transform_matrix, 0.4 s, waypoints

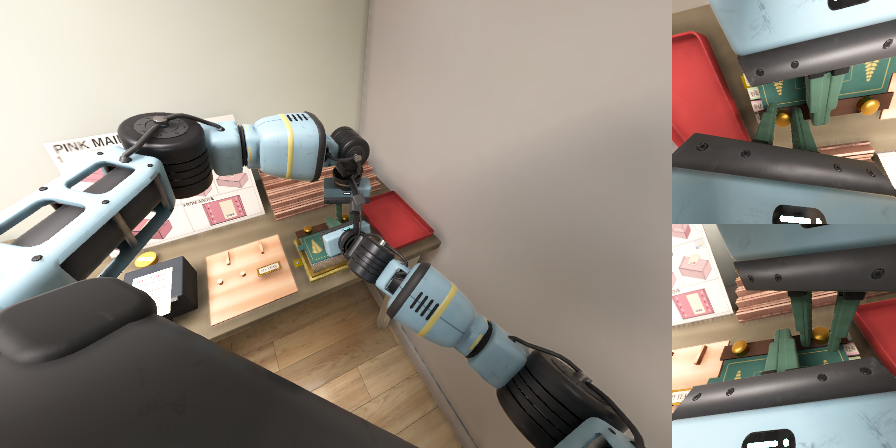R 582 200 73, 63 69 -36, 74 -67 2, 0. L 611 167 72, -1 0 -100, -39 92 0, 21. Base. Head 22 47. Camera 196 29 515, 64 26 -73, 37 -93 0
right matrix: 0.232 0.741 0.631 0.582 0.278 -0.672 0.687 0.200 0.932 0.017 -0.362 0.073; gripper: 0.000
left matrix: -0.921 -0.390 -0.011 0.611 -0.390 0.921 -0.004 0.167 0.012 0.000 -1.000 0.072; gripper: 0.021
base: 0.000 0.000 0.000
head: 0.382 0.820

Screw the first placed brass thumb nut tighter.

right matrix: 0.290 0.731 0.618 0.585 0.330 -0.682 0.652 0.195 0.898 0.014 -0.439 0.038
left matrix: -0.919 -0.395 0.004 0.619 -0.395 0.919 0.001 0.169 -0.004 -0.001 -1.000 0.073; gripper: 0.036
head: 0.380 0.820
